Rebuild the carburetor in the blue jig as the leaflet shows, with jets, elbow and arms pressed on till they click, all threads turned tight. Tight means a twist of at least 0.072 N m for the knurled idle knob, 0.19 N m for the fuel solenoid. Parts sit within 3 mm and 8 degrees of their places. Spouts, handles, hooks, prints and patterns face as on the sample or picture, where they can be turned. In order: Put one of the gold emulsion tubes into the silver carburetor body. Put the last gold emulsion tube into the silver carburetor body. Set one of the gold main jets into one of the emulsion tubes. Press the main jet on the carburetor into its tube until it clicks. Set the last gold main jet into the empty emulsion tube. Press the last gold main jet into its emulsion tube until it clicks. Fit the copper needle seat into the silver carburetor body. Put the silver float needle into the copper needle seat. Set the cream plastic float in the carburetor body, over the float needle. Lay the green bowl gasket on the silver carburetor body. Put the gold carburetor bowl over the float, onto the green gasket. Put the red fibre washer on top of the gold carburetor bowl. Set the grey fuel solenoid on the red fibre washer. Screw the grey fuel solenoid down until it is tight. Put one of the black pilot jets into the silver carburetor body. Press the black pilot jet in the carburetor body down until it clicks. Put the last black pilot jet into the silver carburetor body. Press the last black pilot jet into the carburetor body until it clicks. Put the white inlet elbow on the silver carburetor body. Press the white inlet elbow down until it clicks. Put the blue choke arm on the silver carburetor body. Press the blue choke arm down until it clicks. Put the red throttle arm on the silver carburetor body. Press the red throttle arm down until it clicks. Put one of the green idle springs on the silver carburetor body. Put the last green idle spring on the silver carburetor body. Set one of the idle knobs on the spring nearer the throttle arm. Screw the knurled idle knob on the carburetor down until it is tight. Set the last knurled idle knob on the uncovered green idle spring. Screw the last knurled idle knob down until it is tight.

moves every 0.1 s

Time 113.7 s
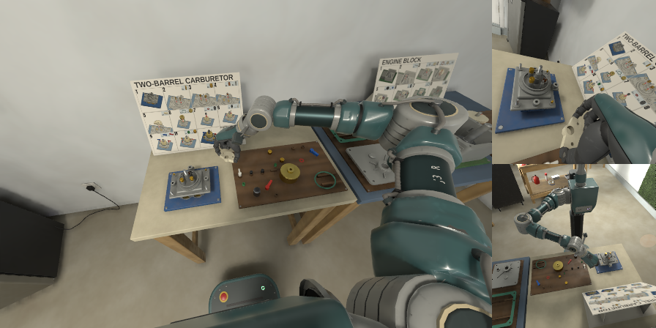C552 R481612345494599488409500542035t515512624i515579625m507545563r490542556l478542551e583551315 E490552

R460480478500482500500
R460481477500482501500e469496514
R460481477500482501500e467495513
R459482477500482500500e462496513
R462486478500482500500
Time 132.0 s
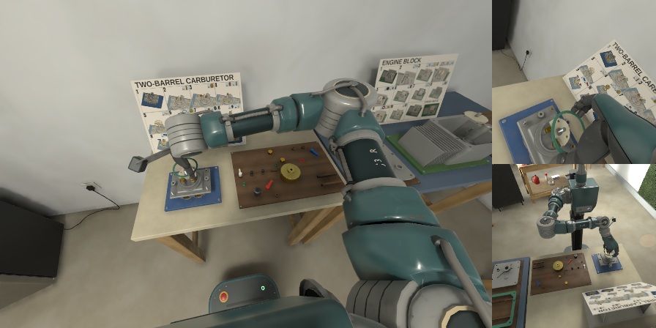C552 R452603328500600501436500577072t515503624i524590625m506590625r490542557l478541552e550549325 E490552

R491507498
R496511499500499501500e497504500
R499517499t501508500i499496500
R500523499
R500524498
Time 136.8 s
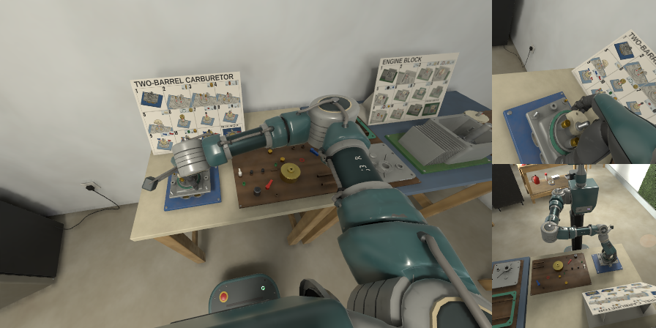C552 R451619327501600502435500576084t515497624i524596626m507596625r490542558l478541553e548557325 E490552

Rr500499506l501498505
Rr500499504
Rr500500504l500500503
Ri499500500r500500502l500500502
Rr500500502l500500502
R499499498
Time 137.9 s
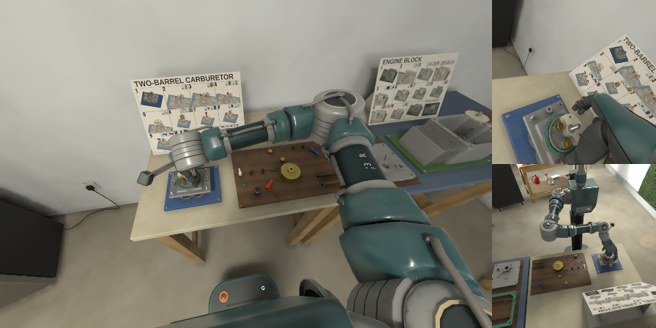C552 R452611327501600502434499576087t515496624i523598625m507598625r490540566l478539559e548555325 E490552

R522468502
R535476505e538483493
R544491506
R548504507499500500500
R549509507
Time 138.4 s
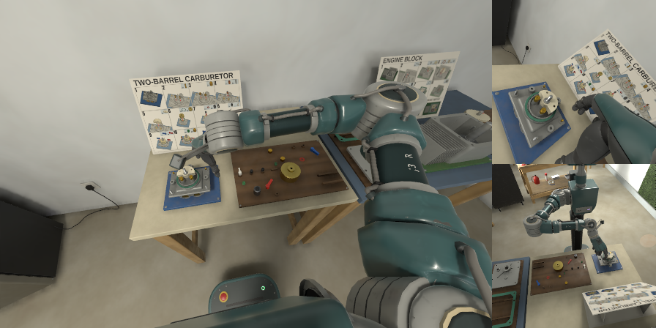C552 R470603330501600502435499576087t515496624i523598625m507598625r490540566l478539559e569548321 E490552

R549511507e553505477
R549511507500500500500e550503473
R549510507e548505470
R549511507e546505467
R549511506e542503464
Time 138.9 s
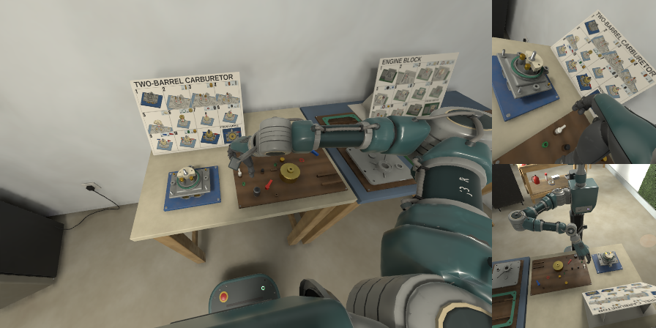C552 R500611335500600501435499576087t515496624i523598625m507598625r490540566l478539559e595552306 E490552

R549511507
R549510507
R549511507
R549510507
R549510507
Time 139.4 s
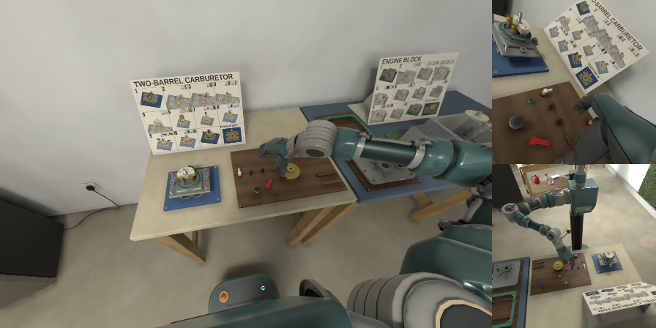C552 R523616339500600501435499576087t515496624i523598625m507598625r490540566l478539559e613554285 E490552

R546510506499500500500
R539511505
R529510504
R518510503
R510508501
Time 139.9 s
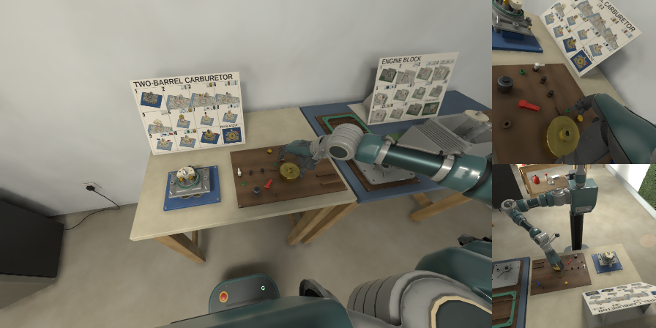C552 R542622342500600500434500576087t515496624i523598625m507598625r490540566l478539559e619554273 E490552

R503505499
R500502499
hold
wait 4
R498498499
hold
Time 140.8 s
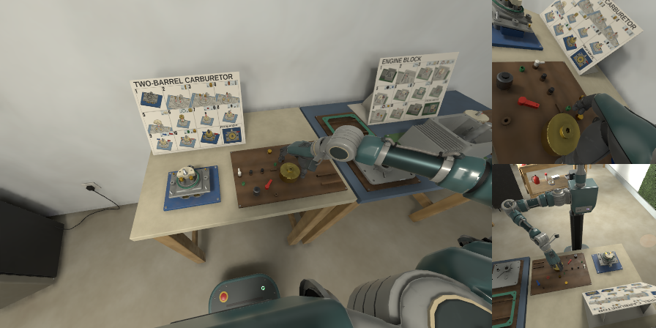C552 R543623342500600500435500576087t515496624i523598625m507598625r490540566l478539559e619555272 E490552

hold
hold
R498506498
R497512497
R498514498
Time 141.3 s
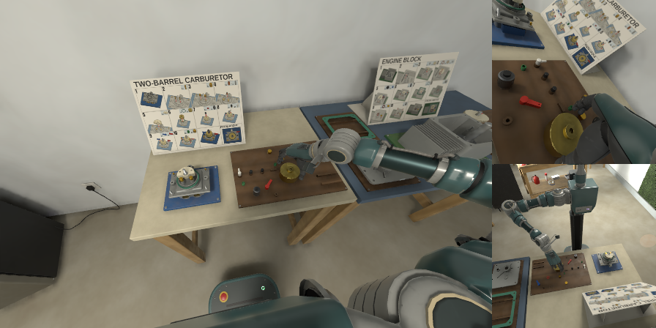C552 R542626342500600500435500576087t515496624i523598625m507598625r490540566l478539559e619555273 E490552

R499511498
R499507498
hold
R499501499
hold
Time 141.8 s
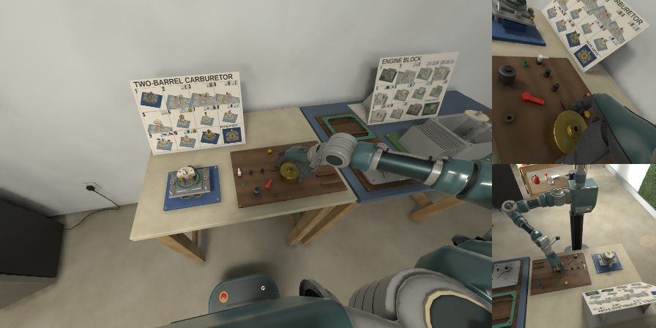C552 R542629342500600500435500576087t515496624i523598625m507598625r490540566l478539559e619556274 E490552

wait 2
Rt500505500i500495500m500494501
hold
Rt499505500i500496500m500495500
Rt499504500i500496500m500495500
Rt500504500i500496500m500495500
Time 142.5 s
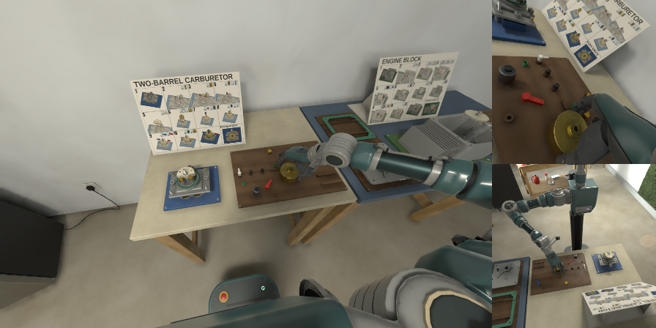C552 R542629342500600500435500576075t515502625i523592626m506591625r490540566l478539559e619556274 E490552

Rt500504500i500496500m500495500
Rt500499500i500496500m500500499
Rt500501500i501500500m500499500
Rt500510500i500497500m500496499r500500499l500500499
Rt501520499i500493500m500491499r500500497l501500497
Rt501524499i499490500m500489499
Rt501522499i499490500r500500497
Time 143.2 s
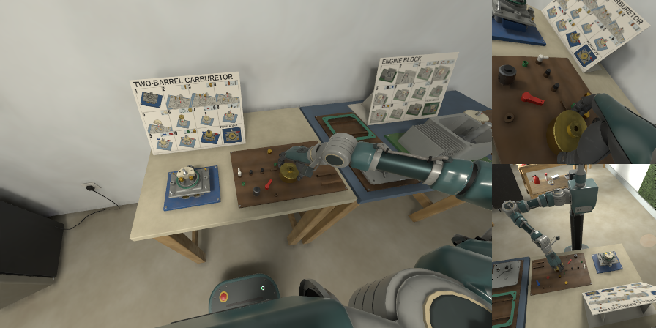C552 R542629342500600500435500576068t515506624i524589625m506588625r490540563l479539557e619556274 E490552

Rt501523499i499487500m500487499r500500497l501500498
Rt501523498l501500498
Rr500500497l500500498
Ri499488500l500500498
Rr500501497l500500498
R497496499
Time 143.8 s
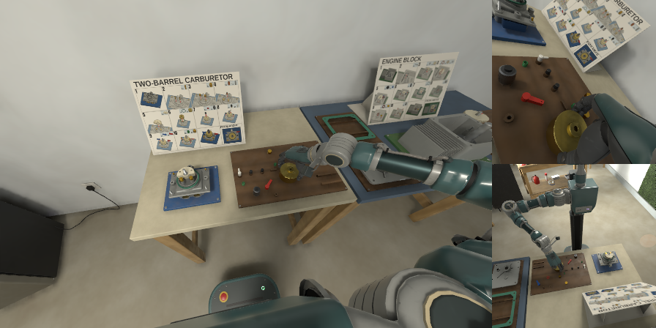C552 R542629342500600500435500576067t515505625i524588626m506588625r490540559l479539553e619556274 E490552

R495490498l500501498
R488484497
R478481496r500501499l500501499e496495511
R465479494e491494520
R455479493
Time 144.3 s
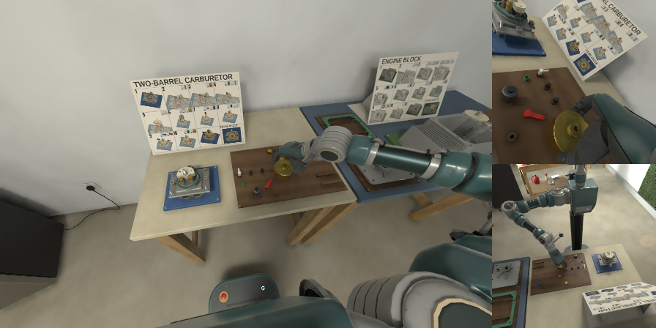C552 R533622341500600500435500576067t515505625i524588626m506588625r490541557l478541551e616554278 E490552

R449480491t502523498r499501499l500501499
R448481491
R448481491
R448481491e469494539
R448481491e465491538
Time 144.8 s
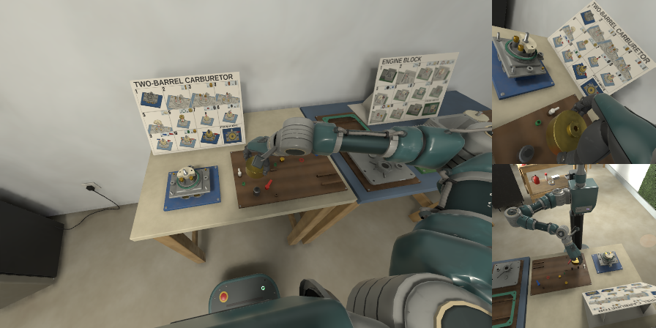C552 R507612336500600500435500576067t516505625i524588626m506587625r490542556l478542551e603553299 E490552

R448481491e462491536
R448481491e458492534
R448481490e456490531
R448481490501500501500e454489527
R449482491
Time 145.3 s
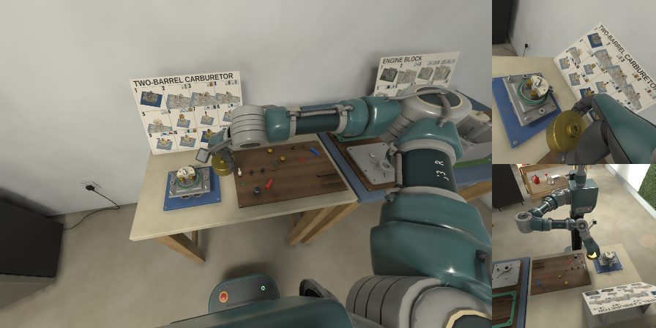C552 R480601332500600500435500576067t516505625i524588626m506587625r490542556l478542550e579546317 E490552

R449482491
R448483490
R452487491e452490512
R459493493
R471501495
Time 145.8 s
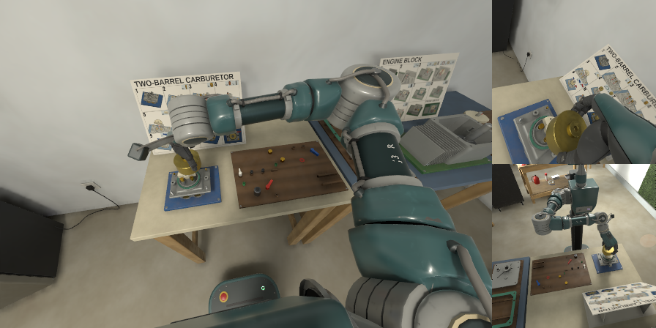C552 R457595328500600501435500576067t516505625i524588626m506587625r490542556l478542550e553542324 E490552

R485508496
R495510498
R499510499
R499511499
R499515499
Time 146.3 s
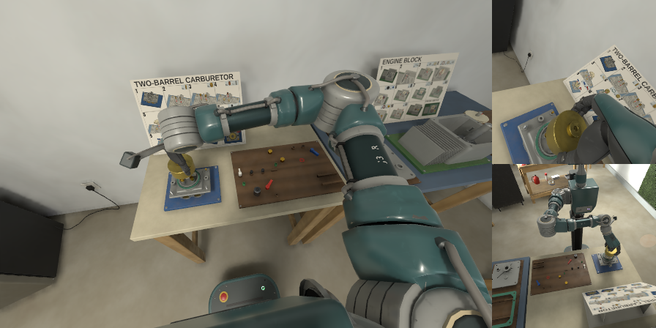C552 R451600327500600501435499576067t516505625i524588626m506587625r490542556l478542550e549546325 E490552

R499515498
R500512498
R500507499
R500504500
hold
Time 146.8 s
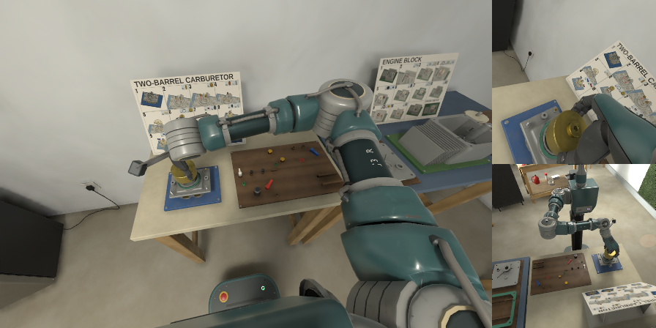C552 R451605327500600501435499576067t516505625i524588626m506587625r490542556l478542550e549549325 E490552

R499500499t500524498m500488498r500501500
hold
hold
hold
R499501499
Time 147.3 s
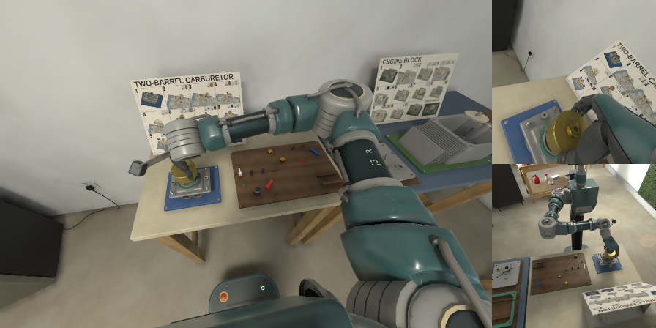C552 R451606327500600501435499576067t515505625i524588626m506587625r490543556l478542550e549550325 E490552

R500503498
R500503498
R500503499
R499502500
R499502500e500498500
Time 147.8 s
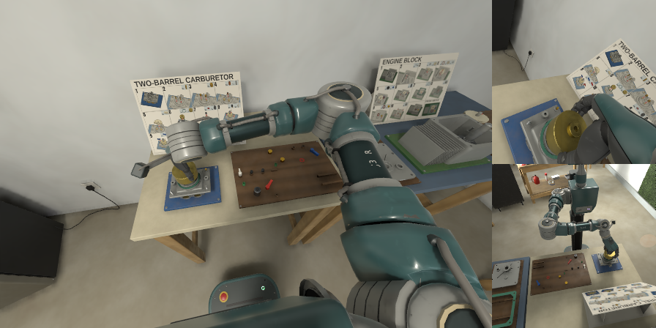C552 R451608327500600501435499576067t515505625i524588626m506587625r490543556l478542550e549551325 E490552

R499501499
R499501499
R499501498
R499502498
R499503499
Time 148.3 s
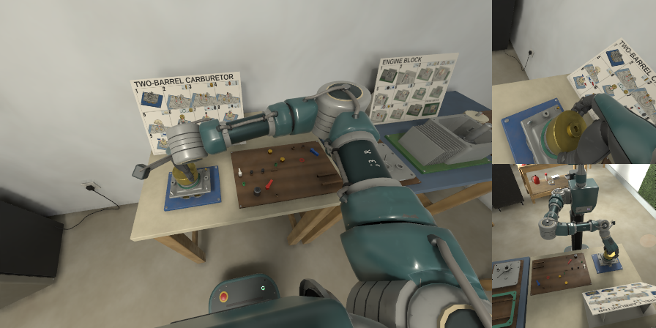C552 R451609327500600501435499576067t515505625i524588626m506587625r490543556l478542550e549550325 E490552

R500503499
R500503499
R499504499
R499504499
R499504499
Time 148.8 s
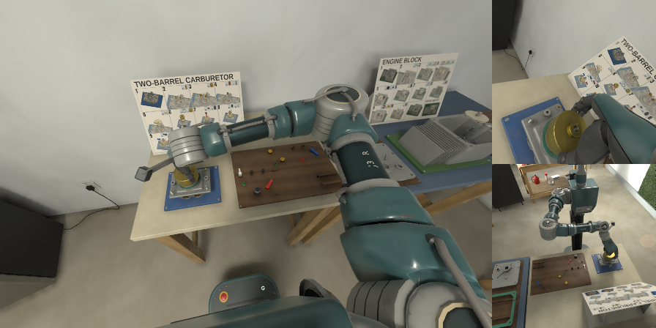C552 R451611327500600501435499576067t515505625i524588626m506587625r490543556l478542550e548552325 E490552

R500504499
R500504499t502524498i498488499
R499503498
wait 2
R499500499
hold
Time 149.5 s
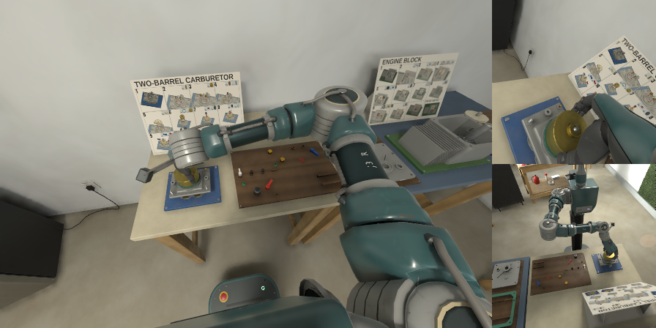C552 R451612327499600501435499576067t515505624i523588625m506587625r490543556l478542550e548553326 E490552

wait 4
R500500499
hold
hold
R500502498
R499503498
R499503499
hold
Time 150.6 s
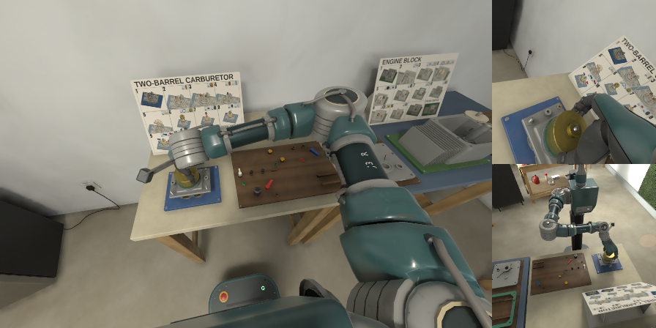C552 R451612328499600501435499576067t515505624i523588625m506587625r490543556l478542550e548553326 E490552

hold
R499490499
R499478498
R499482498499500500500
R499493498498500500500
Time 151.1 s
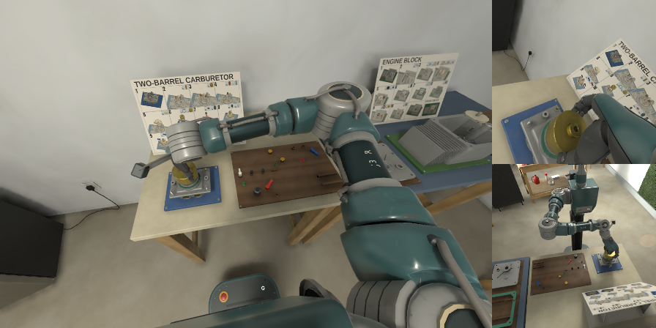C552 R451607327500600500435500576067t516505625i523588625m506587625r490543556l478542550e549550326 E490552

R499499499498500500500t500524498i499489500
R499500499
hold
hold
hold
R499500499501500500500
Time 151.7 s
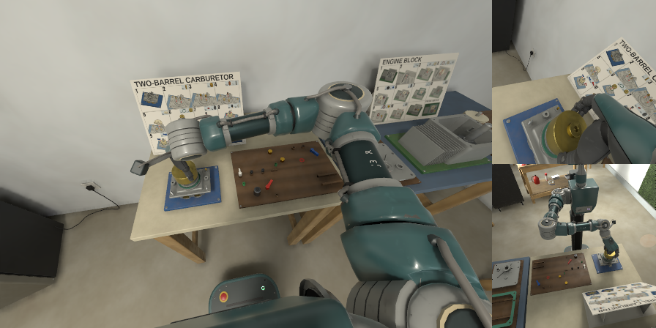C552 R451607327500600498435501576067t515505624i523588625m506587625r490543556l478542550e549551325 E490552

hold
R499501499
R499501499
R499502499
hold
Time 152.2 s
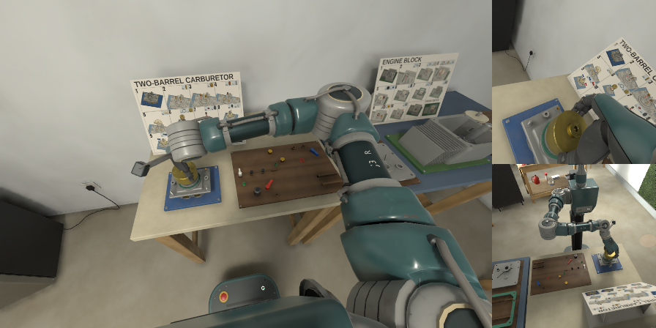C552 R451608327500600499435500576067t515505624i523588625m506587625r490543556l478542550e549551325 E490552

R500501499
R499501499
R499502499
R499502499
R500503499
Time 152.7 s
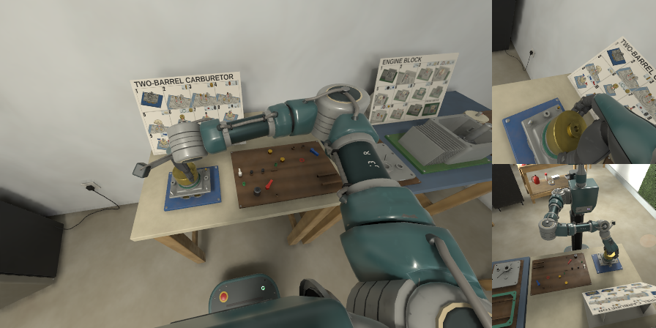C552 R451609327499600499435500576067t515505624i523588625m506587625r490543556l478542550e549552325 E490552

R500504499
R499504499
R499504499
R499504499
R499504499
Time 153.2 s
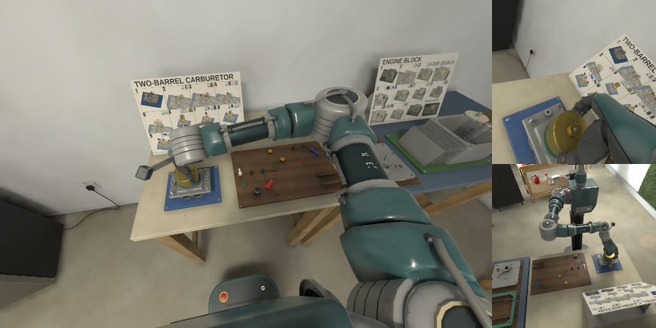C552 R451612327500600499435501576067t515505624i523588625m506587625r490543556l478542550e549553325 E490552

R499504499
R499503499
hold
R500500498
hold
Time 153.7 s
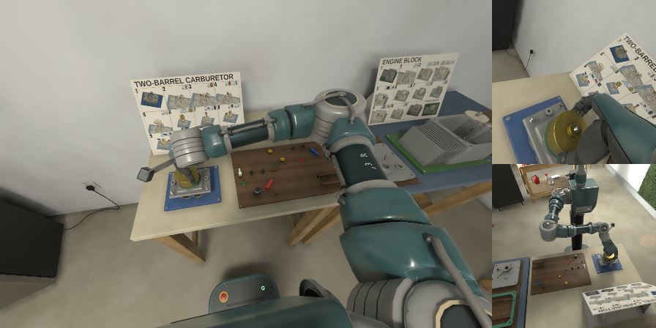C552 R451613327499600499435500576067t515505624i523588625m506587625r490543556l478542550e549554325 E490552

R499500499
Rt500518499i499491500m501491499
R499500499t500506500i500497500m500497500
Rt500499500i500501500m500501500
Rt500499500i500502500m500501500
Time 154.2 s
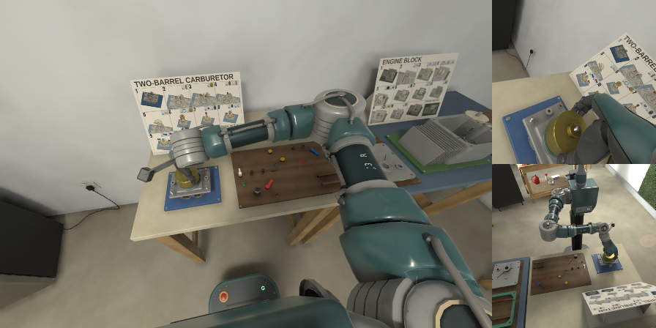C552 R451613327500600499435500576071t515503624i524589625m506588625r490543556l478542550e549554325 E490552

Rt500499500i500502500m500502500
Rt500498500i500502500m500502500
Rt500495500i500505500m500506500r500499501l500499501
Rt500495500i500506500m500506500r500498504l500499503
Rt500497500i500504500r500499504l501498506
Rr500499507l500500504
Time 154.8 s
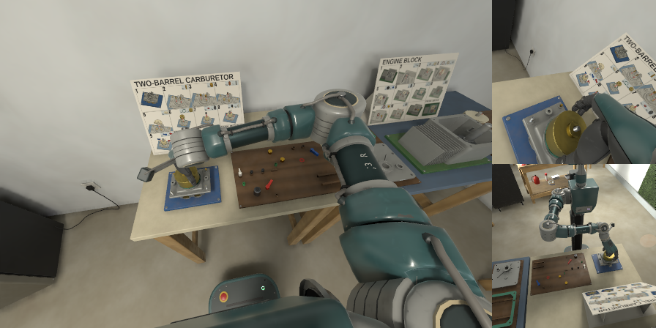C552 R451613327499600499435500576083t515497624i524596625m506595625r490541559l478540554e549554325 E490552

Rl500500502
Rr500499505l500500502
R499501499r500500502
R499500499
Rr500500501l501500502
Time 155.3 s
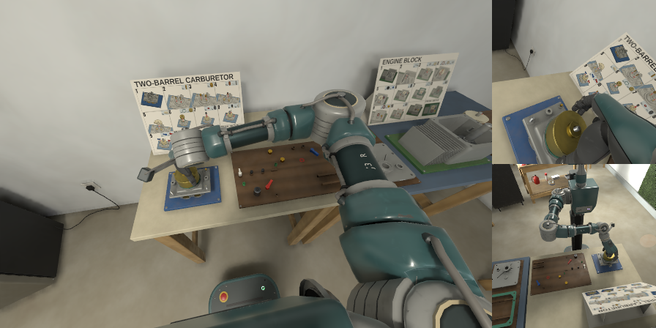C552 R451613327500600499435500576083t515497624i524596625m506596625r490540565l478540557e549554325 E490552

R499496498
R500492498e499492500
R500484499l500499501
R499478499
R499477498
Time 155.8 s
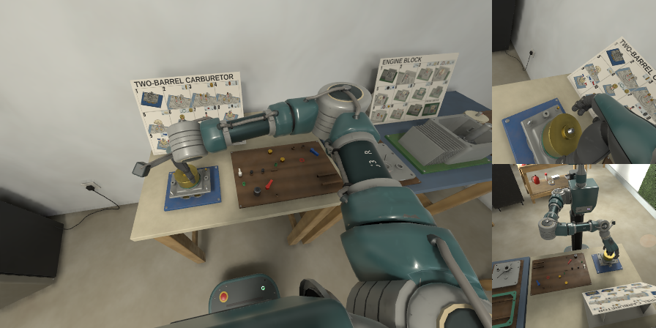C552 R451607327499600499435500576083t515497624i524596625m506596625r490540566l478539559e549550325 E490552

R499480498
R499488499
hold
hold
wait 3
R500501498
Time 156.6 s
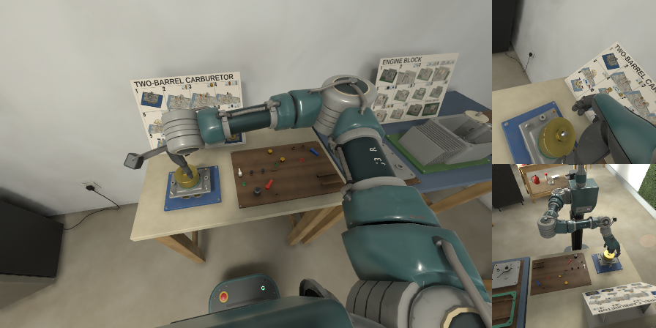C552 R451602327500600499435500576083t515497624i524596625m506596625r490540566l478539560e549547325 E490552

hold
R499500499
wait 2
Rm500499500
Rt501498500i498503500m499486498
Rt501494500i495507500m498461482
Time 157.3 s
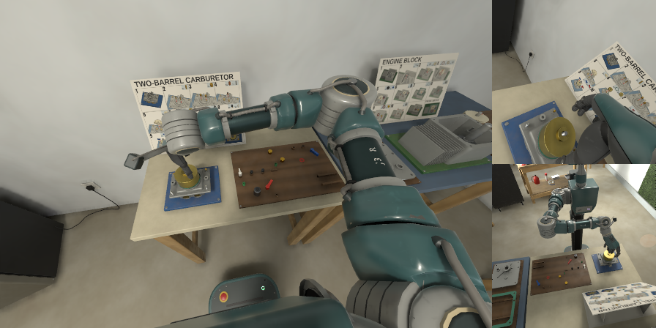C552 R451602327500600499435500576082t515497624i523597625m506592625r490540566l478539560e549548325 E490552

Rt500492499i493508499m499455464
Rt500493498i494506498m501466458
Rt500496499m501486471
hold
Rm501499494
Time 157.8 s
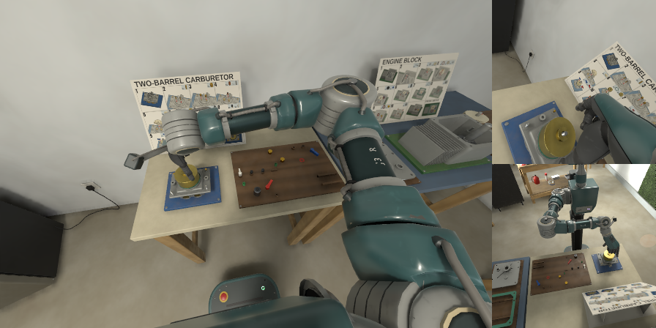C552 R451602327500600499435500576071t515487623i516603625m506544579r490540566l478539560e549547325 E490552

Rm500500496
Rm500500497
R502497500t500505502i500494501
R507493501t500511502i500489501
R516493504t500512501i500490500
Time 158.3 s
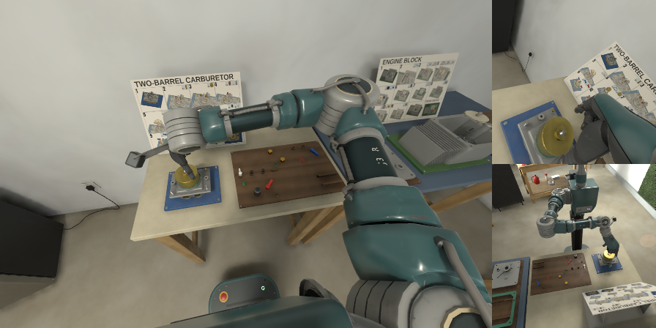C552 R452601328500600499435500576065t515490624i516597626m506544575r490540566l478539560e551547325 E490552

R528499507t500512500e531499495
R539506511i500493490e540500491
R547511514t500504497i500490484
R551514515500500499500t500506492i501490483
R552515516t501511484i501491491
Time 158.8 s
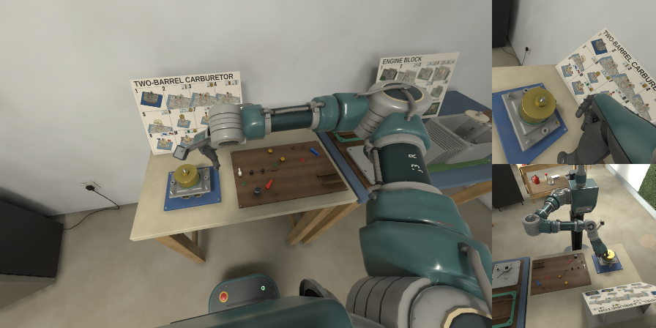C552 R471603334500600499435500576042t516505623i516580614m506544575r490540566l478539560e573548319 E490552

R551516515t500510485i501492497
R551515515t500510490i500496500e547506472
R551515515t499503499i500499499e543503470
R551514516501500500500t500502500i501496499m500500499r500500499l501500499e540504468
R552515516t501504499i500498500m501500500l501500500e536506467
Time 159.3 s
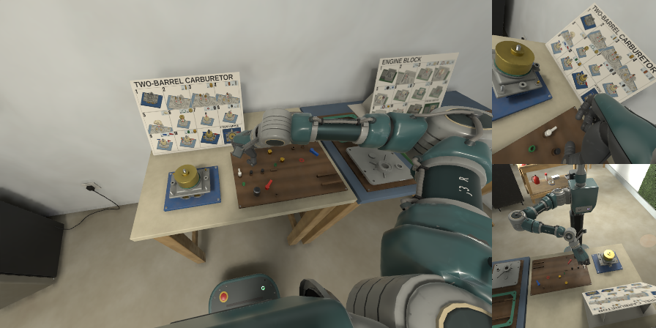C552 R501613344500600499435500576024t516518609i517572607m506544574r490540566l479539559e597552305 E490552

R552515515t501500498e532505467
R551515515t501504498e527504469
R551514515t500501499i501498499m500500499e523501471
R552514515t500501500i500501500m499500500
R552514515t500501500i500501500
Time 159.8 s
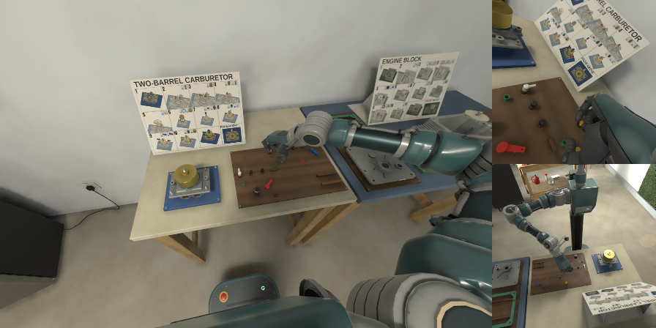C552 R529620353499600500435500576019t517522606i517569607m507544574r490540566l479539559e611554288 E490552

R551515515500500499500
R551515515
R547514514
R541513512
R530512509
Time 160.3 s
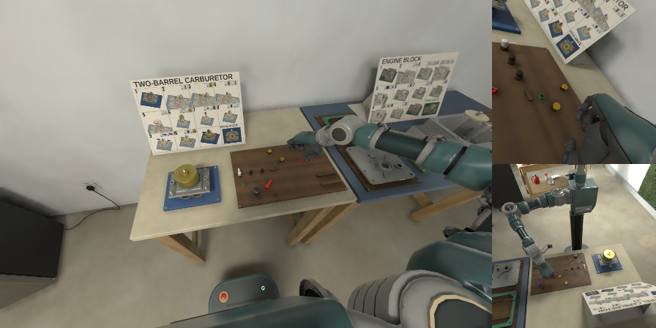C552 R555629361500600499435500576019t517523606i517571608m506543574r490540566l479539559e616555279 E490552

R518511505
R508508502
R502505500
R500502499
hold
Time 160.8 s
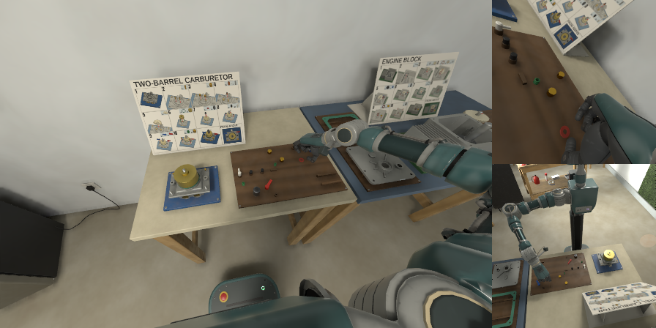C552 R560633363500600499435500576019t517523606i517571608m506543574r490540566l479539559e616556279 E490552

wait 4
R498498499
hold
hold
hold
R498505497
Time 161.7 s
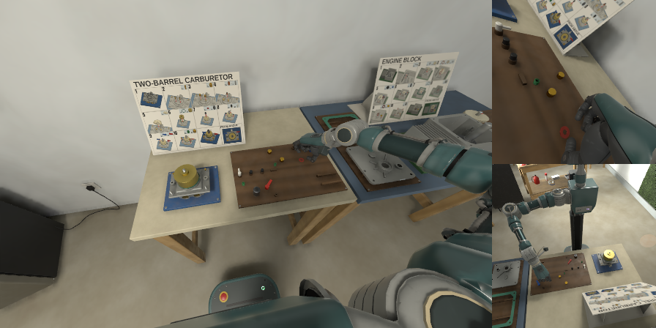C552 R560632363500600500435500576019t517523606i517571608m506543574r490540566l479539559e616556279 E490552

R497511497
R498513497
R499511498e498500504
R498508498
R498504499501500500500
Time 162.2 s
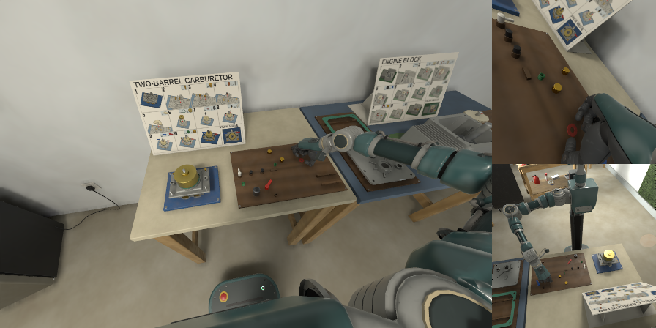C552 R559638362500600500435500576019t517523606i517571608m506543574r490540566l479539559e615557281 E490552

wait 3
R499500498
R499502498
R499503498
R499499499
hold
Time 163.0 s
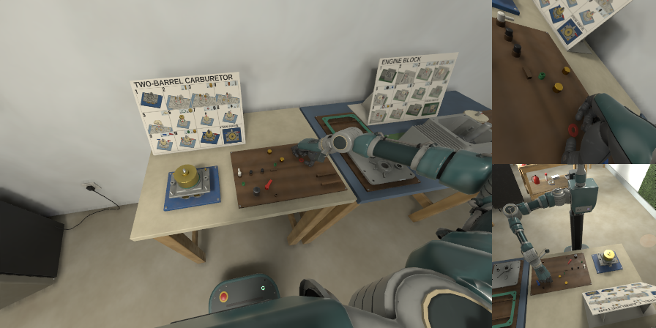C552 R560639362500600500435500576019t517523606i517571607m506543574r490540566l479539559e615558281 E490552

Ri500499501
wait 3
R499500498t500502500i500497500
Rt501505500i501495500
Ri501495500
Ri500495500
